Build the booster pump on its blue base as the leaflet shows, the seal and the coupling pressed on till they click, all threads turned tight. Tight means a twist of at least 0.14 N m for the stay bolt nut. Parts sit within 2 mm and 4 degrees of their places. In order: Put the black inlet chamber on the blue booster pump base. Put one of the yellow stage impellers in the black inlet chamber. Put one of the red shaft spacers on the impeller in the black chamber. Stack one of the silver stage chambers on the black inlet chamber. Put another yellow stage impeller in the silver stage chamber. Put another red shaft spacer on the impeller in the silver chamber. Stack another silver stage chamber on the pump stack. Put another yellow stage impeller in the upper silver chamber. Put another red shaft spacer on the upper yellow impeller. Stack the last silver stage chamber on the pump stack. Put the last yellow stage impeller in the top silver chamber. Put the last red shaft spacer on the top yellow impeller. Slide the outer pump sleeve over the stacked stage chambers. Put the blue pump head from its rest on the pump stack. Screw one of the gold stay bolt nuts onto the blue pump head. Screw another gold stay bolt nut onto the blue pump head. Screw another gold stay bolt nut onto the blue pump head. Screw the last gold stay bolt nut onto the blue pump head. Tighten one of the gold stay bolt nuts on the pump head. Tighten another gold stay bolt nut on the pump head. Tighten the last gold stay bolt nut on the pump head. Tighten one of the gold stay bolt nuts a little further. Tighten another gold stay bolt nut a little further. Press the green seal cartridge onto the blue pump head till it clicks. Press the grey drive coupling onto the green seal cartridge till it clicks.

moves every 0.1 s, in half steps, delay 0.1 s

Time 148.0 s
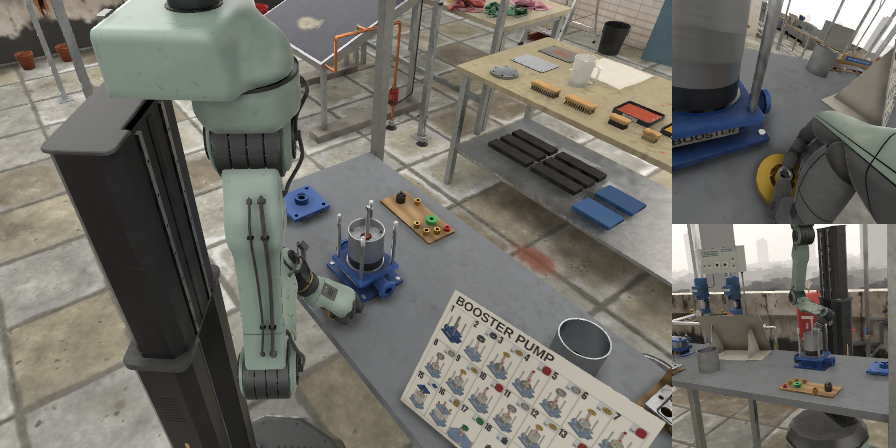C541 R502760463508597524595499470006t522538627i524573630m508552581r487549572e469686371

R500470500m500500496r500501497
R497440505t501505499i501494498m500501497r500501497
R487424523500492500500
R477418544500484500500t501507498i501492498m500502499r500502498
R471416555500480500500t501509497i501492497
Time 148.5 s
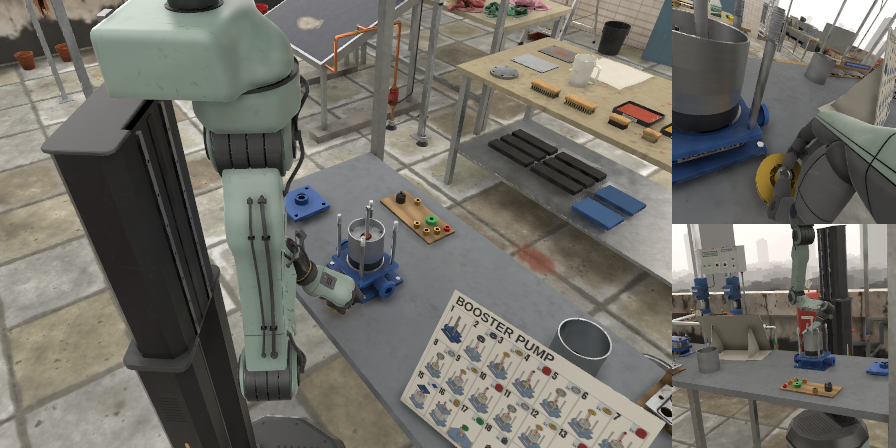C541 R500746467507597525597499474006t523537628i524572630m508553576r487550568e470686372

R467418558500480500500t501510496i502490496
R465420558500480500500t501511495i502489494
R467420558500478500500t501512494i502488493
R469420558500478500500t501513494i502487493
R471420557500478502500t502514494i503486493
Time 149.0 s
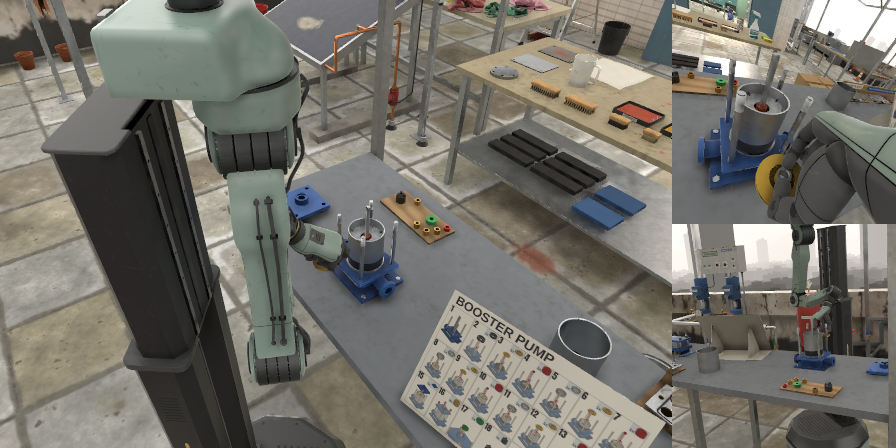C541 R491723483502597526600499494006t523538628i524572631m508554576r487552567e471689385

R486418558500478502500
R508416558500476500500
R537422549500474500500
R562430540500476500500
R576440531502478500500
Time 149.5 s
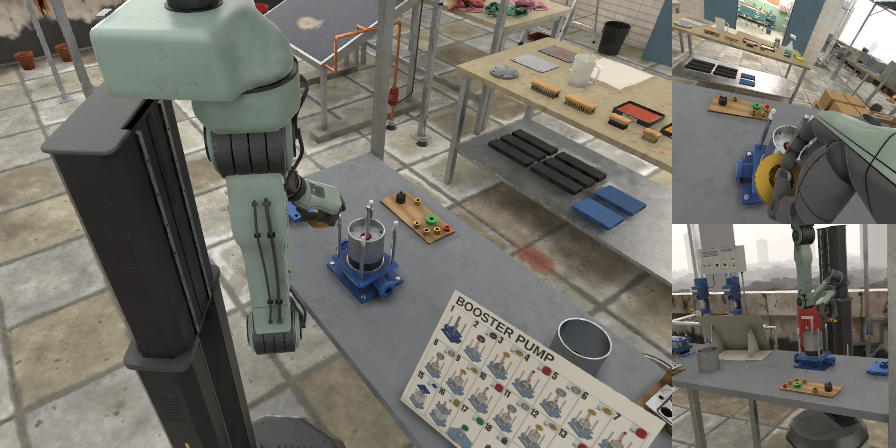C541 R493701498495597525598500517006t523538628i525572631m508554576r487552567e468691402

R583448523502480500500
R583462507500482498500
R580476491502482498500
R568494485502486500500
R548516484500492500500
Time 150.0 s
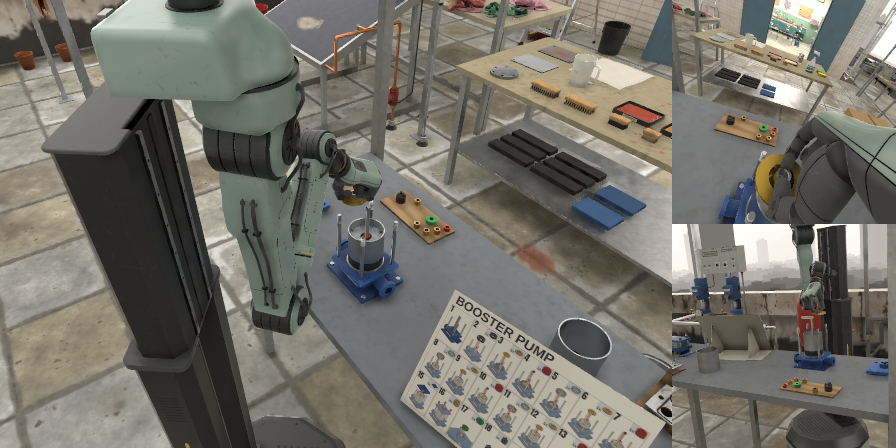C541 R515690501490597524593500536006t523538628i525572631m508554576r487552567e471691410

R524526489500496498500
R507516496
R500504500t501513495i501487493
Rt501509496i500491495m500500499
Rt501506498i500493497
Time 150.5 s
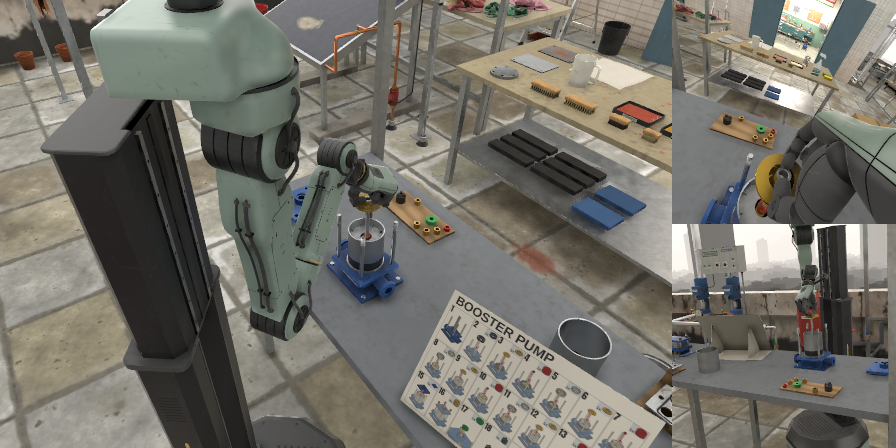C541 R520694499490597523592500539006t522538629i524572631m508554576r487552567e470691407

R500504498
R501510496502500500500
R502516498t501507497i501493496
R500518498
R500528500t500508497m500500501
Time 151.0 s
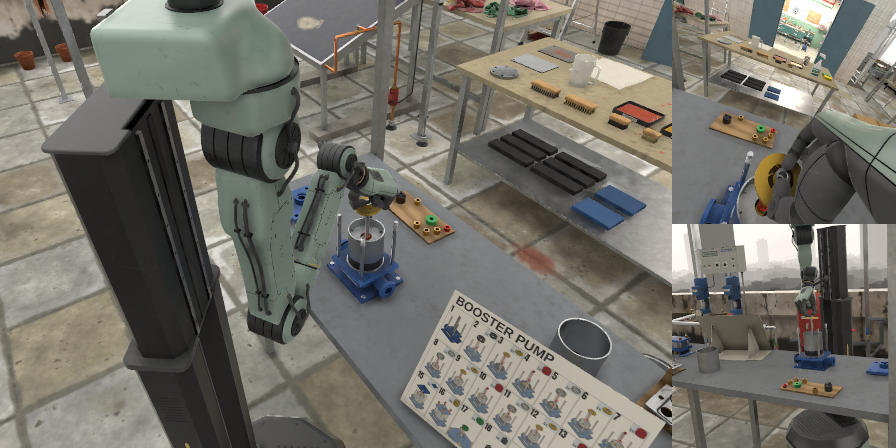C541 R520696498490597524592500539006t523537629i524571631m508554575r487552567e468691405

R500548502t500507497
R500568500
R500576500t501508497i502491495
R500568500t500506498i501493496
R500546500
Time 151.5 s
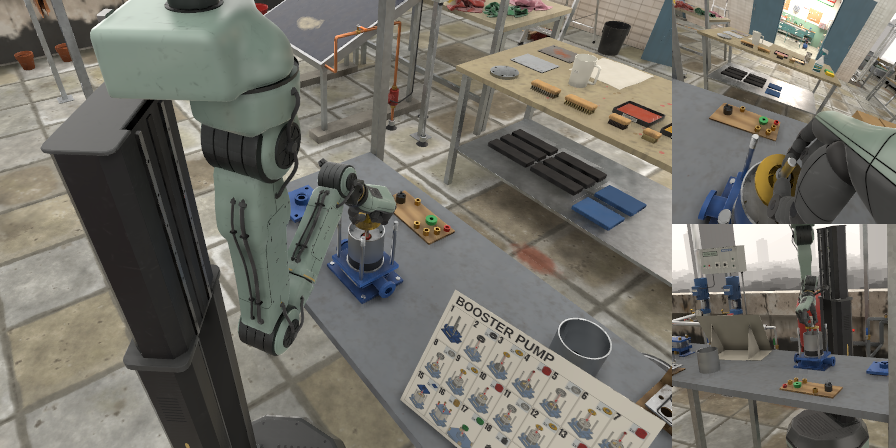C541 R520712498490597524592500539006t523538628i524572631m508554576r487552567e465691397

R500526500500500500500t500503499i501496498
R500512500t500501500i500499500
R500506500t500499500i500501500
R500504500
Rt500498500i500501500
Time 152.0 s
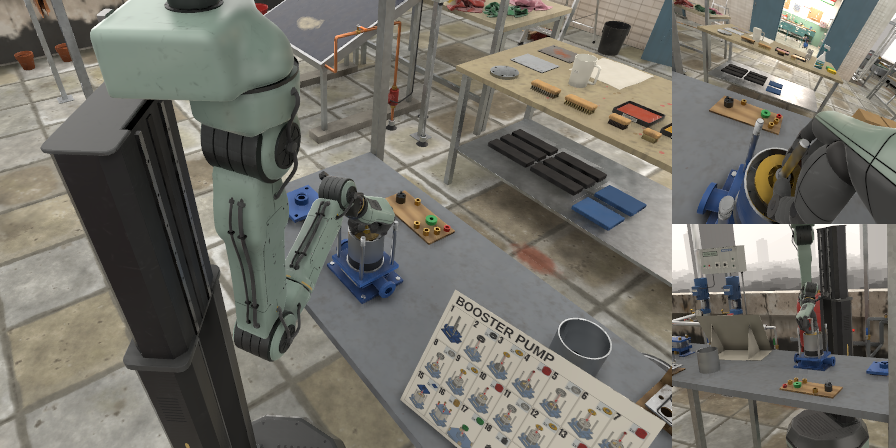C541 R520717498490597524592500539007t523538628i524573632m508554576r487552567e464691396

Rt500497500i500504500m500499503r500499502
Rt500494501i499507500m500498508r500498506
Ri499506499m500498509
Rt499498500m500499509r500499507
R500486500r500499506
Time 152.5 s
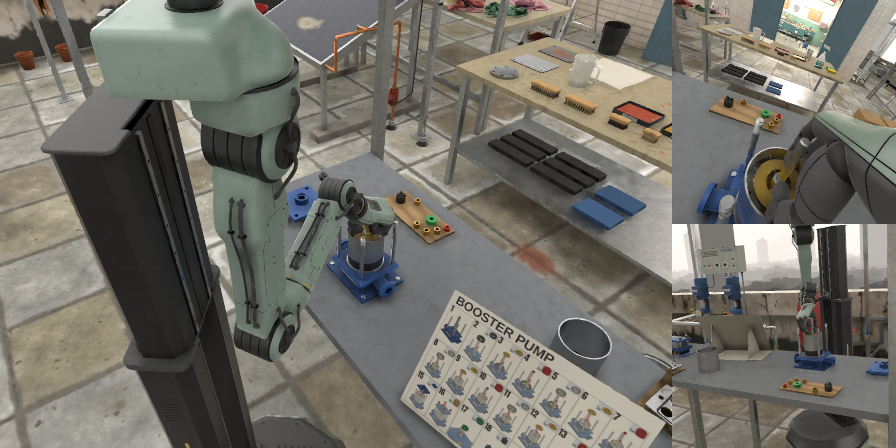C541 R520717498490597524592500539015t523532629i523579631m508552584r487550573e464691396

R500460500m500500504r500499506
R502432502500496500500t500499500i500502500
R505412503500488500500
R517406511498480500500
R533414522498472502500
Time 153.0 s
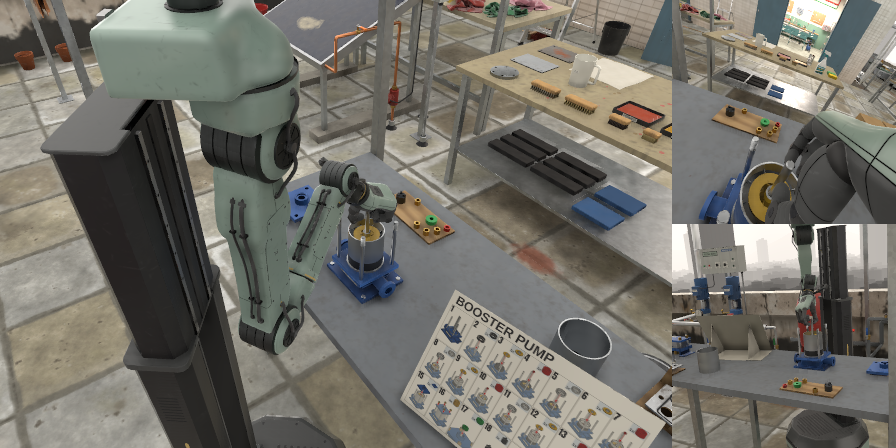C541 R521701499489597524590499544016t522532629i523581631m508552589r487549579e469691405

R554428534498466502500
R571448544498468502500
R580466550500472500500
R585480554500474500500
R587490553500476500500
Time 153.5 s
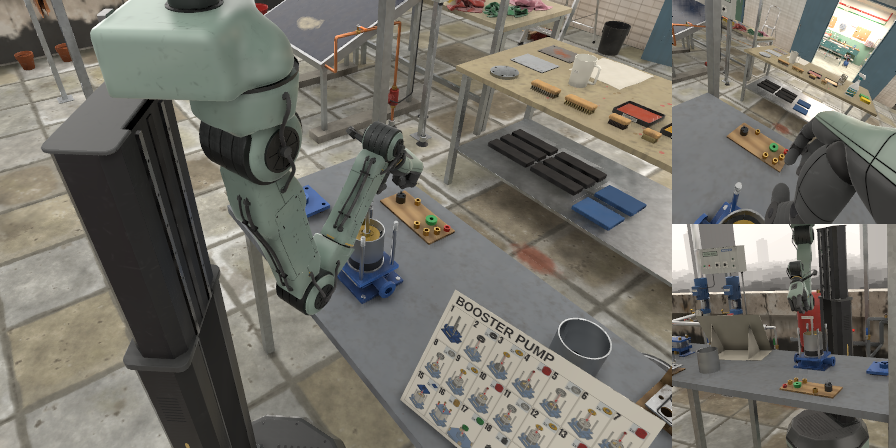C541 R538686510481597518573501568016t522531629i523582631m508552589r487549579e489686428

R587500553500480500500
R585508554500482500500
R585510556502484500500
R585512554502486500500
R583514552502486498500
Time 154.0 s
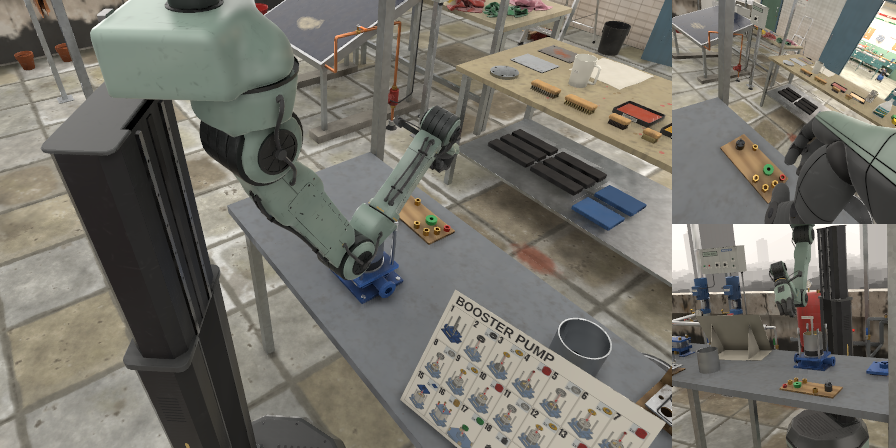C541 R562686525477596513558503581016t522531629i523582631m508552589r487549579e509675441

R578512551502488498500
R571512546502488498500
R564514544502488498500
R557514537500488498500
R547514531500488498500
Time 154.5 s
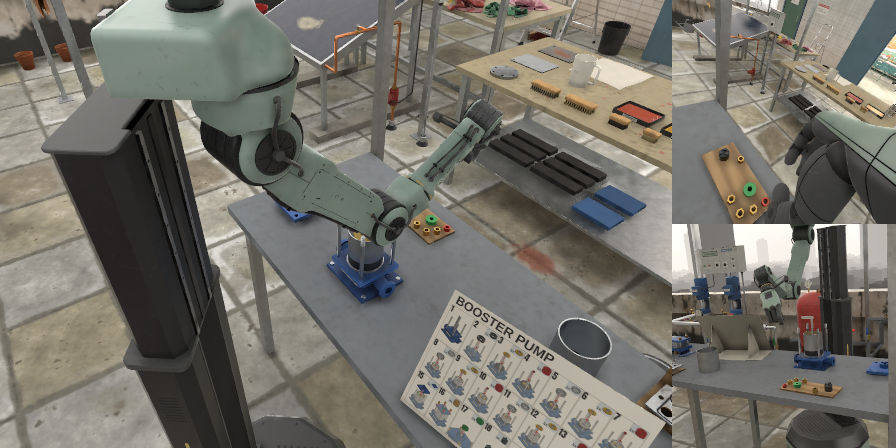C541 R582689537475596509546503589016t522531629i523582631m508552589r487549579e525659451

R541514530502488498500
R539514529502488500500
R529514520500486500500
R519516512500484498500
R509512506500490498500
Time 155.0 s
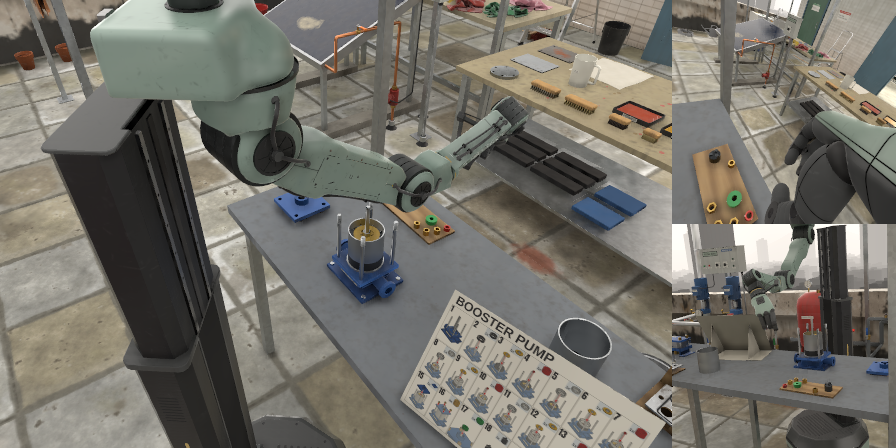C541 R593693544474596505531504595016t522531629i523582631m508552589r487549579e536643458

hold
R498500500
hold
hold
hold
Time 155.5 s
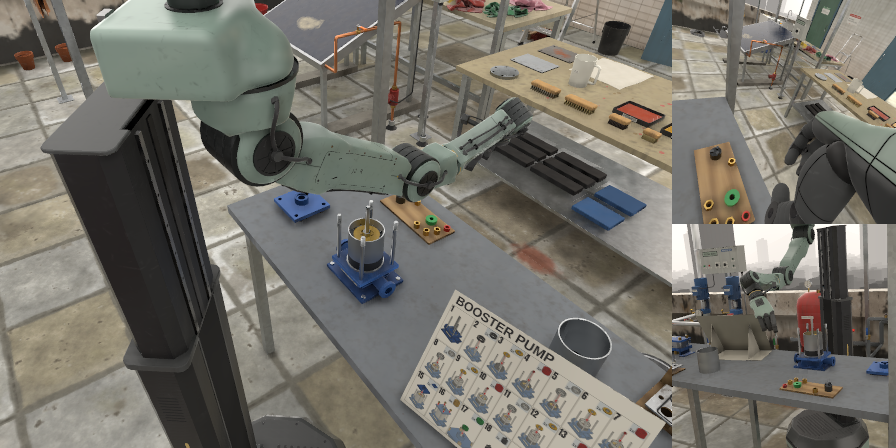C541 R593693545474597504530504595016t522531629i523582631m508552589r487549579e536642458

R500504500
R500510500e500510500
R500518500e500522500
R500528500e500532500
R500538500e500538500
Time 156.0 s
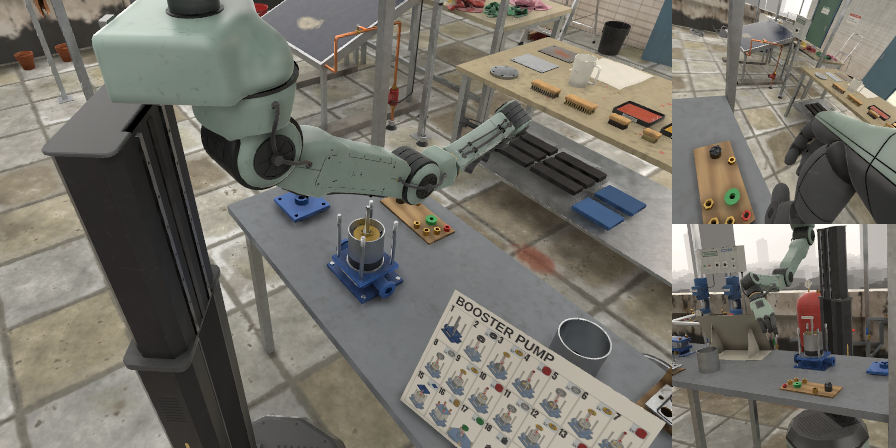C541 R593697545474597505530504595016t522531629i523582631m508552589r487549579e536647458

R500548500e500542498
R500552500e500542498
R500546500e500542500
R500542500e500542500
R500540500e500542498
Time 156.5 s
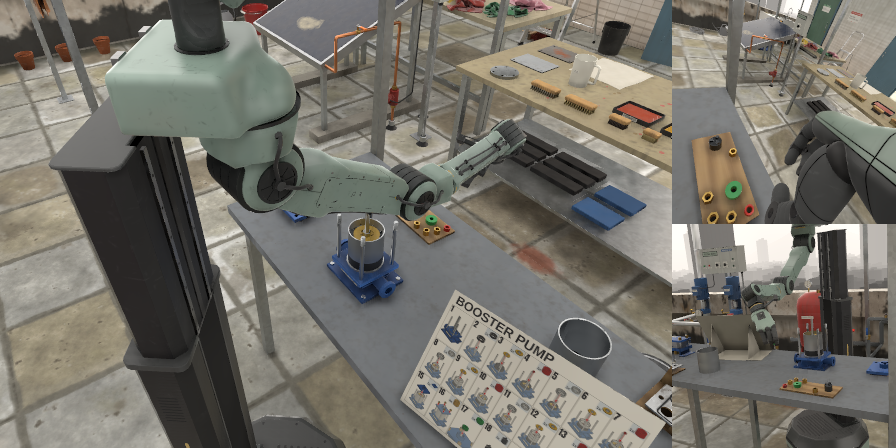C541 R593710545474596504530504595016t522531629i523582631m508552589r487549579e536658458

R500540500e500542498
R500542500e500542498
R500542498e500542498
R500538498e500540500
R500538500e500538500
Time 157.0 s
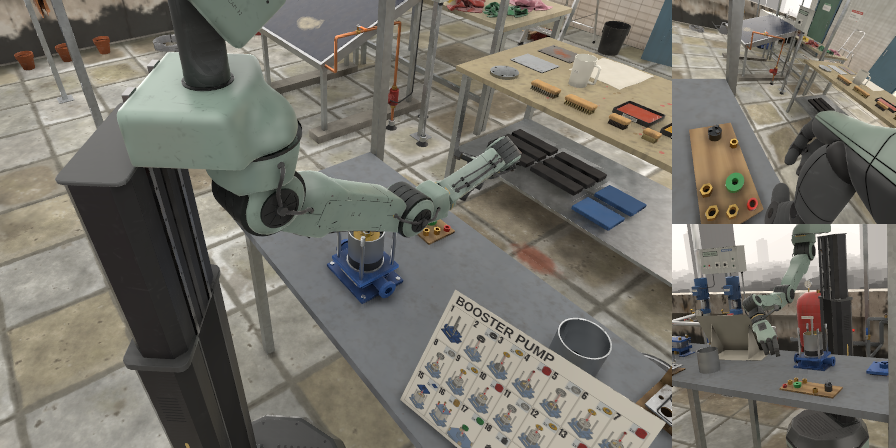C541 R593723545474596504530504595016t522531629i523582631m508552589r487549579e536670458

R500536500e500538500
R500536500e500538500
R500536500e500538500
R500538500e500540500
R500540500e500542500
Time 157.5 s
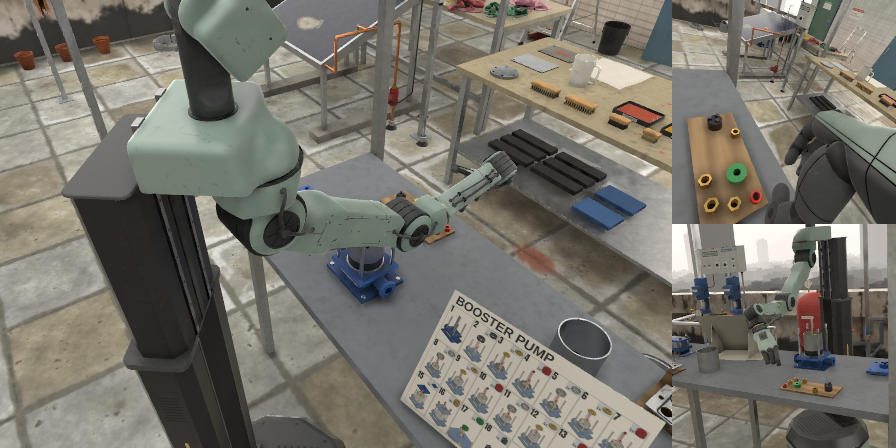C541 R593734545474597504530504595016t522531629i523582631m508552589r487549579e536681458

R500540500e500542500
R500538500e500542500
R500532500e500542500
R500522500e500534500
R500512500e500518500
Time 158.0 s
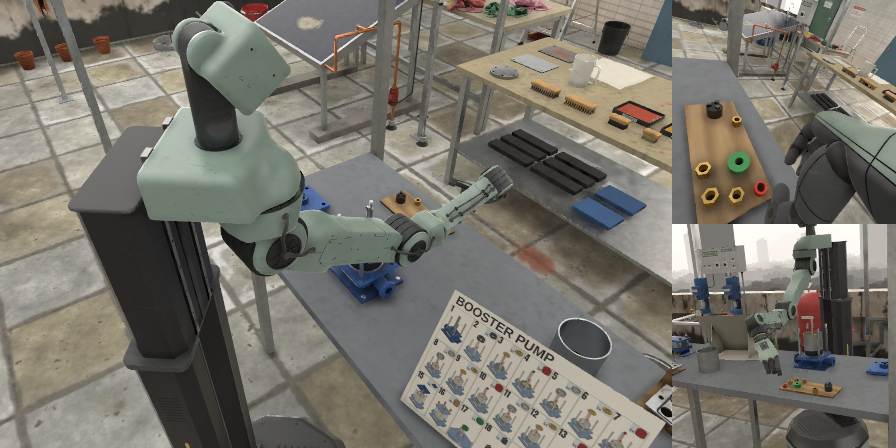C541 R593743545474597505530504595016t522531629i523582631m508552589r487549579e536692458

R500504498e500504500
hold
hold
hold
hold
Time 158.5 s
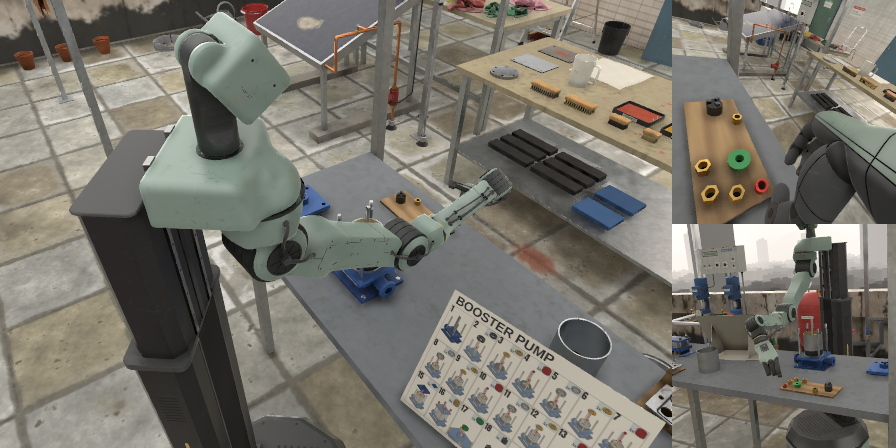C541 R593744545474597505530504595016t522531629i523582631m508552589r487549579e536692458

R485528505500498500500
R471556510
R475564507
R487556505
R494540501
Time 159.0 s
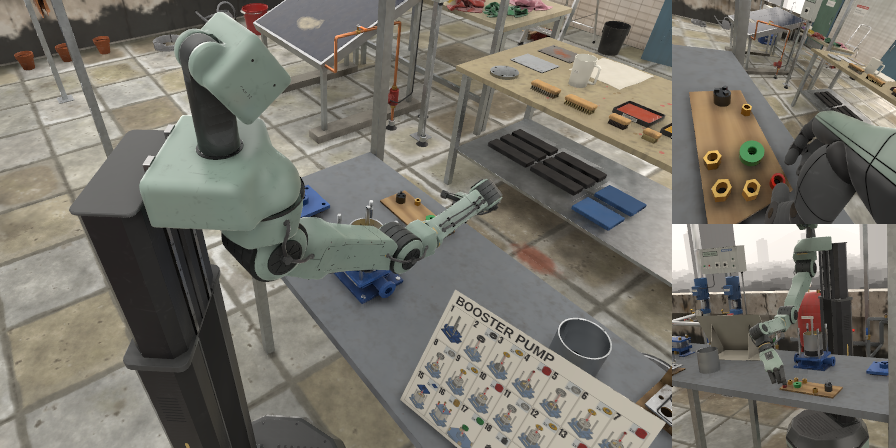C541 R589756546474596504529504596016t522531629i523582631m508552589r487549579e533696458

R498524500
R500512500
hold
hold
Rt500502500i500499500
Rt500505500i500496501
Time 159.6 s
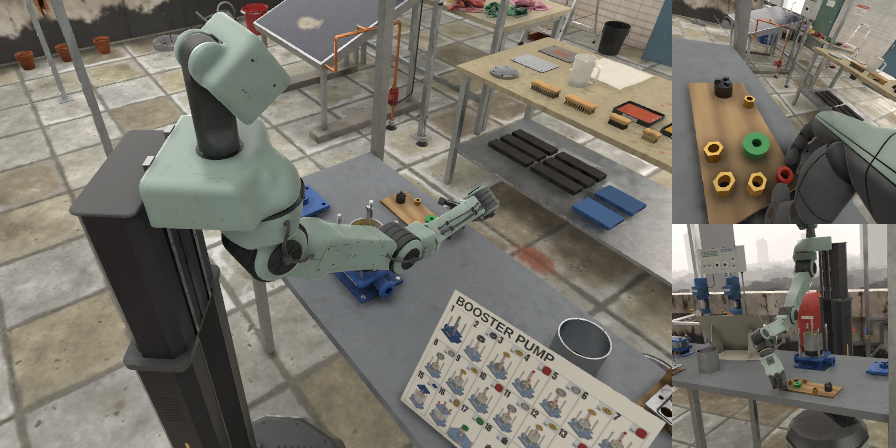C541 R589759546474597504529503596016t522532629i523581630m508552589r487549579e533696458

hold
Ri500496501
R500502498500500500500i501495500
Rt500501500i501495500
Rt500502500i501495500
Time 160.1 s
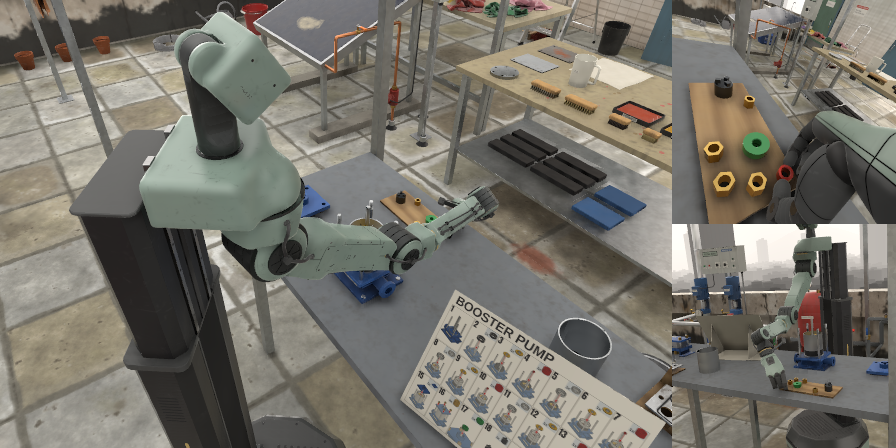C541 R589759546474597505529503596008t522537629i524575630m508552589r487549579e533696458

Rt500498500i499500500
Rt500501499i500498499m500500499r500500499
Rt501503498i501496498m500500497r500500496
Rt501506497i501495497m500500496
Rt501505498m500500496r500500496
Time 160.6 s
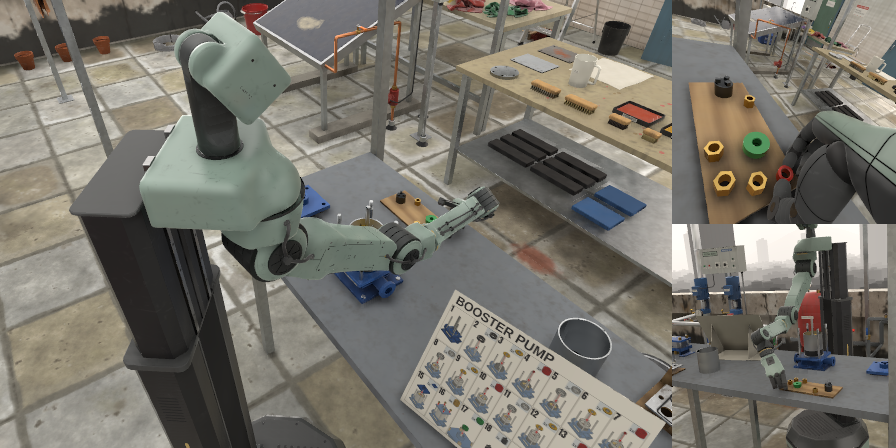C541 R589759546474597505529503596006t523537628i524573630m508552587r487549576e533696458

Rt500506498i500494498m500500496r500500497
Rt500503500i500496500m500500496r500500497
Rt500501500i500498500m500500496r500500497
R500500500m500500496r500501497
R500496500m500501497e500494500
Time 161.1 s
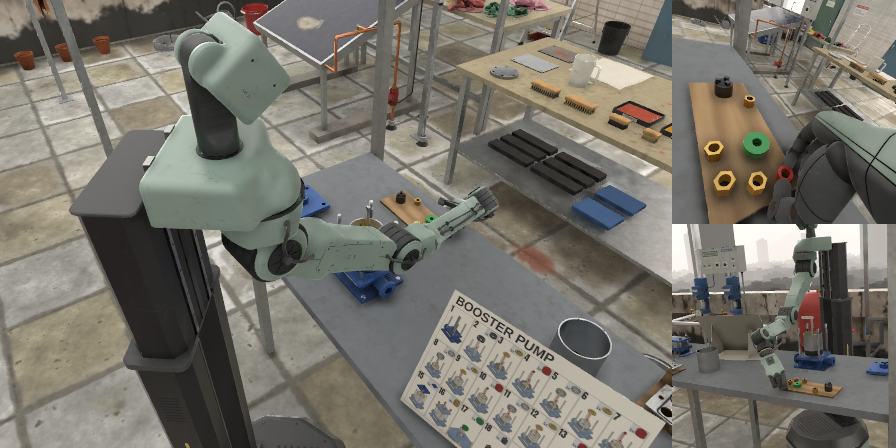C541 R588759546474597505529503596006t522537628i524573630m508552580r487549572e533696458

R500486500m500501499r500501499e500484500
R500474500e500472500
R500462500e500464500
R500454500e500462500
R500450500e498464498
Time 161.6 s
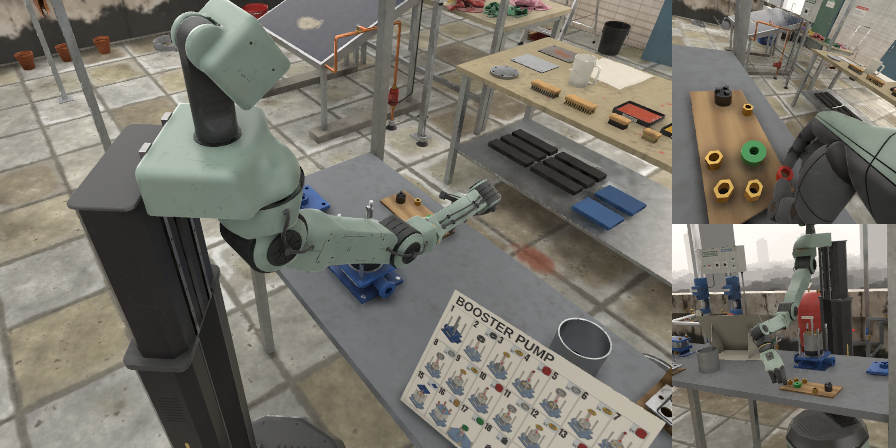C541 R589751546474597505529503596007t522537628i524573630m508553579r487550571e533689458

R500456500e498464498
R500464500e500462500
R500464500e500462500
R500464500e500462500
R500462500e500462500
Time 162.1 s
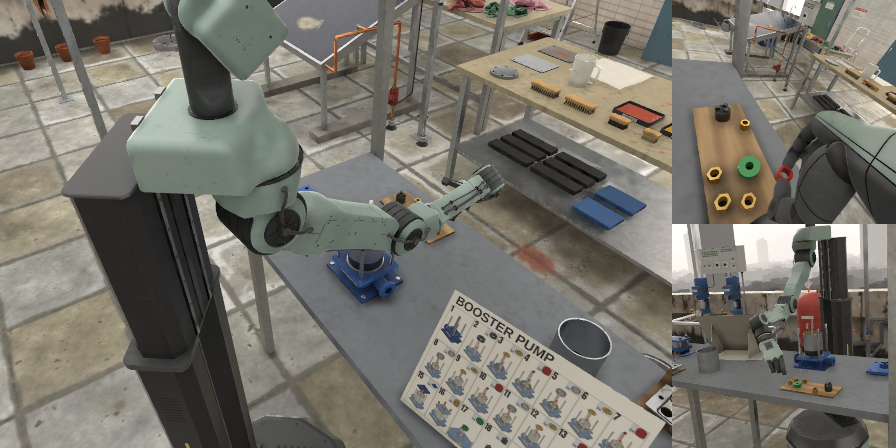C541 R589739546474597504529503596007t522537628i524573630m508553579r487550571e533678458

R500462500e500464500
R500466500e500466500
R500468498e500466498
R500464500e500464498
R500462500e500464500
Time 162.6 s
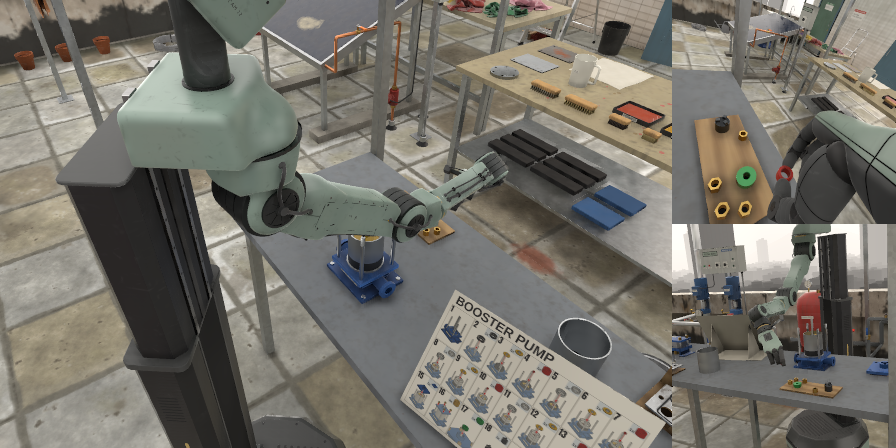C541 R589730546474597505529503596007t522537628i524573630m508553579r487550571e533668458

R500464500e500464500
R500468500e500464500
R500466500e500464500
R500464500e500464498
R500464498e500464498
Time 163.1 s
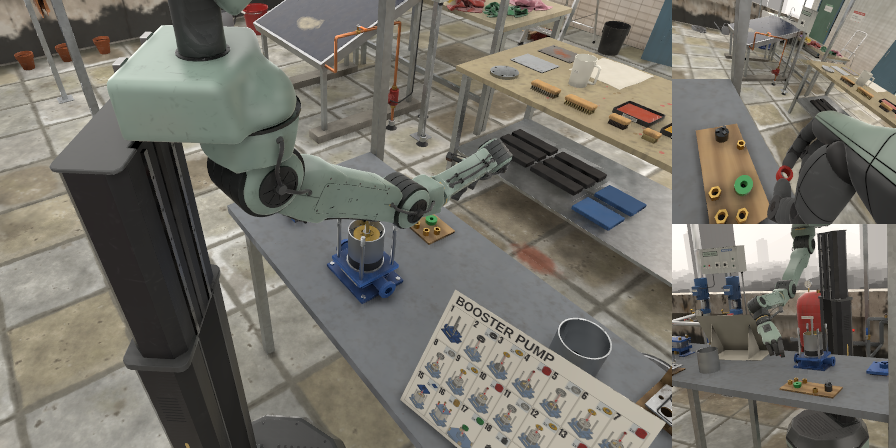C541 R589720546474597505529503596007t522537628i524573630m508553579r487550571e533658458

R500464498e500462498
R500462500e500462500
R500464500e500464500
R500472500e500464500
R500482500e500468500
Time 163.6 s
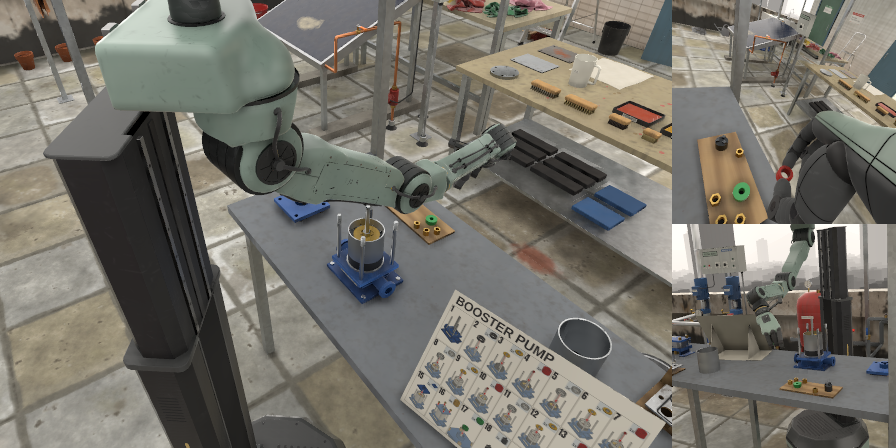C541 R589710546474597505529503596007t522537628i524573630m508553579r487550571e533648458

Re500484500
hold
hold
R500498500
hold
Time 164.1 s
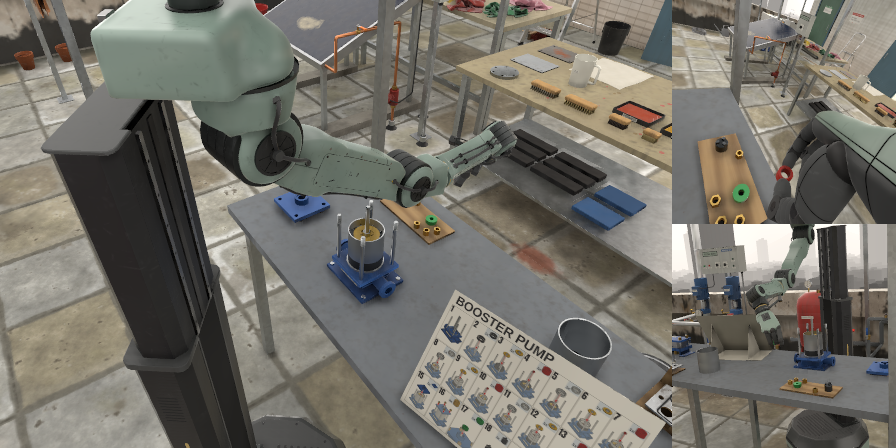C541 R589710546474597504529503596007t522537628i524573630m508553579r487550571e533646458

R498496498500502500500
R495482495500510500500
R490470492500518500500
R481466488500520500500i500497499
R471470480500518500500t500503499i501496498m500500499r500501499
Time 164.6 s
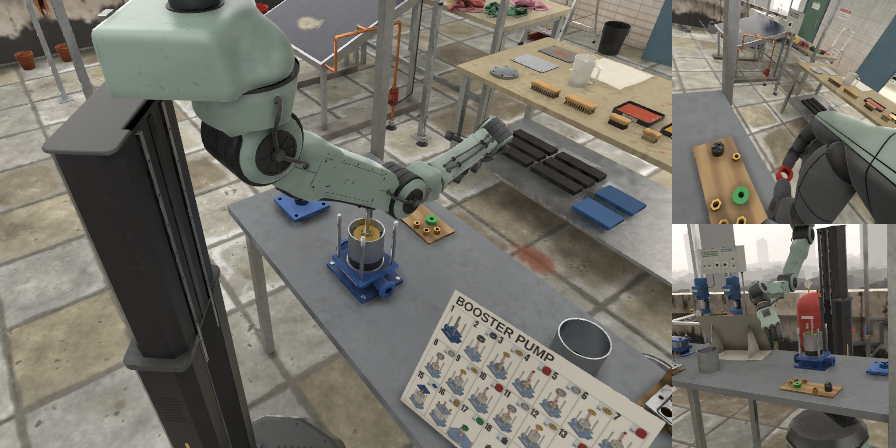C541 R586704545475597508540503592007t522537628i524573630m508553579r487550571e527655455

R466474476500518500500m500500498r500501498
R464476475500518502500t500504499i501495498m500501498
R457478470498518502500t501505498i501494497m500501498r500501498
R445482463498518500500
R438484458500518500500t501506498m500500499
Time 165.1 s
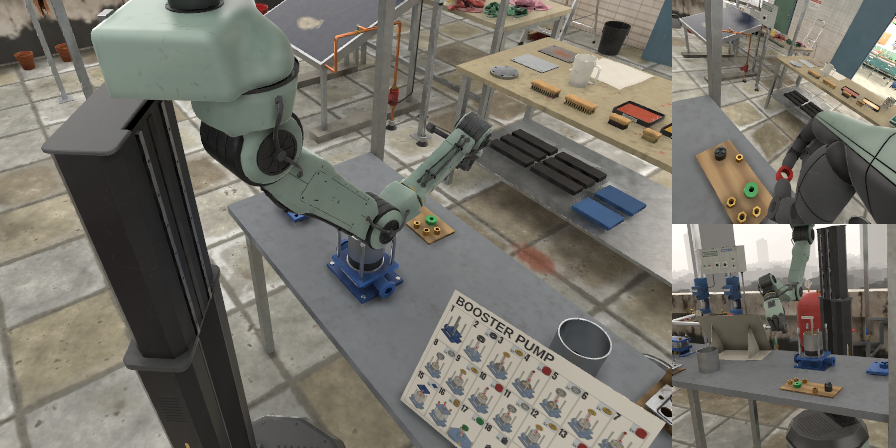C541 R575698537478597512556503583007t522537628i524572630m508554577r487552568e514670447

R431486453500518502500i501494497
R423488447498518502500m500500499
R418492442498518502500
R414494441498518502500
R409496439498518502500
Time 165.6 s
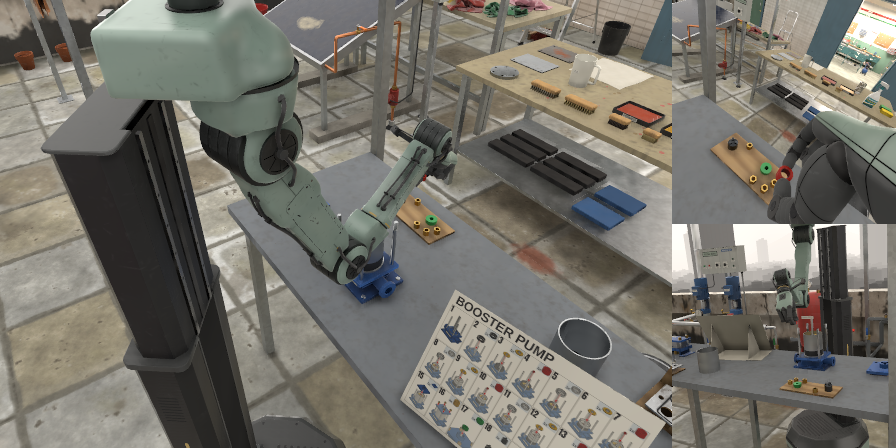C541 R554694522480596517571502571007t522537628i524572630m508554576r487552568e496683433

R409496438498516500500
R409498438496516501500
R409498439497518503500
R412502441498524502500
R416506442498530502500
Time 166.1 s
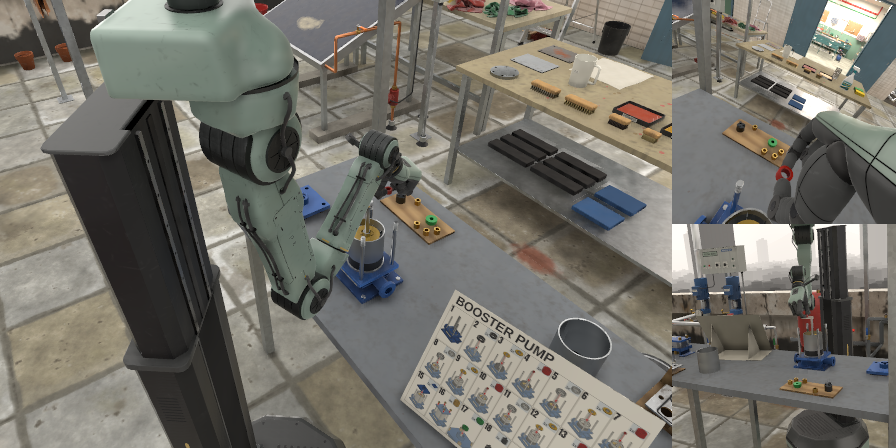C541 R529693505484597521584502555007t522537628i524572630m508554576r487552568e476690416

R436508456498528502500
R464510477498522502500
R486510493498514502500
R498506500498506500500
Rt500505499i501494498
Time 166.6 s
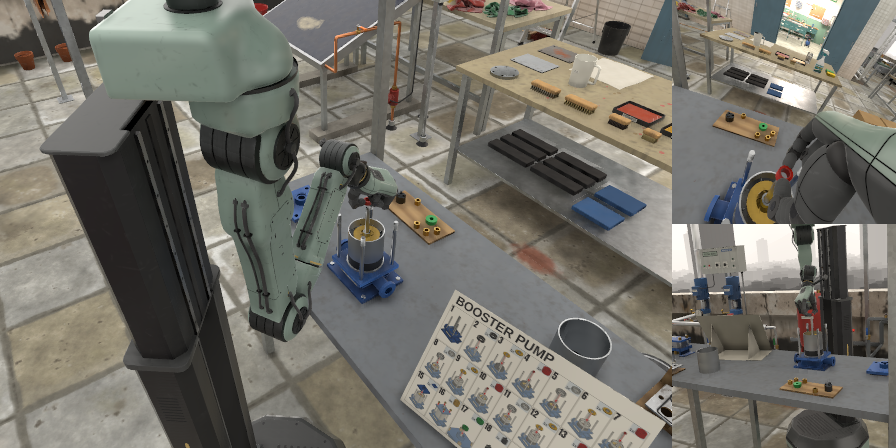C541 R520695498488597523592503539007t522537628i524572630m508554576r487552568e470691407

Rt500503500i501496499
Rt500502500i500497499m500499502r500499501
Rm500499503r500499502
R500502500
R502510502500500502500m500500502r500500502
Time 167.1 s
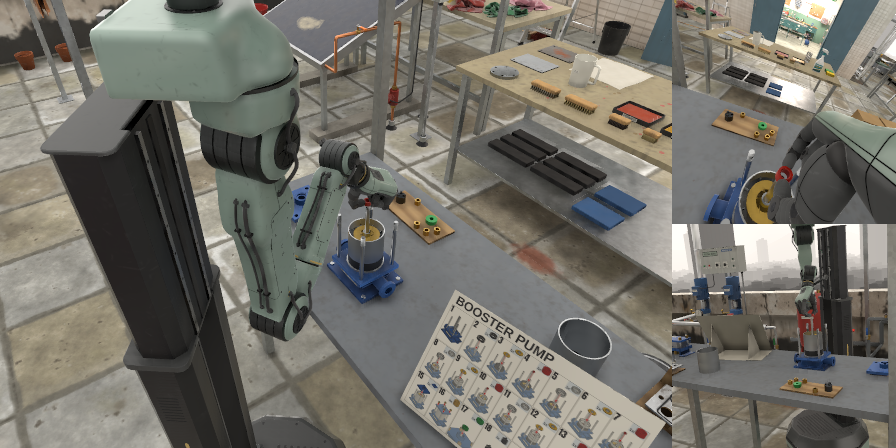C541 R519695498487597523592503539007t522537629i524572630m508553578r487551569e470691408

R502518502
R500520500
R500522498500500500500
R500538498
R498556500t501504499i501496498
